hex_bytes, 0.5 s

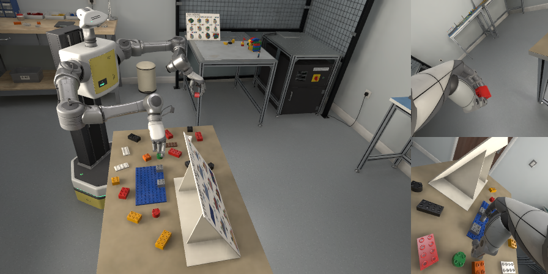R -152 797 945, 2 100 0, 24 -1 -97, 33, tips 14 16 126, 16 83 126, 7 47 81, -11 43 71. L 0 787 1540, 0 100 0, -100 0 -2, 25, tips 15 -30 134, 26 -71 135, 7 -71 135, -11 -47 60. Base. Camera 884, 4 59 80, 100 -7 0

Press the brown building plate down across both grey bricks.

8D326B8F57E87EC802BC681180E80080D7FC7FE800800800800800800800800800800800800E76800800800800800800800800800800800800800800800
